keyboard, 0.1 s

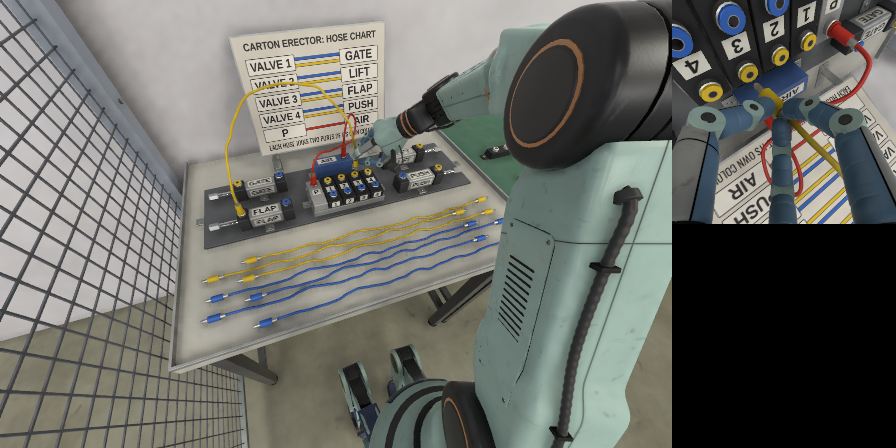R 61 421 553, -63 73 27, -68 -68 27, 9, tips 0 -17 147, 10 2 145, -9 3 145. Base. Head -17 53. Camera 553, 0 80 60, 100 0 0

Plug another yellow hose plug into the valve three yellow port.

> d1 f2 j1 x9
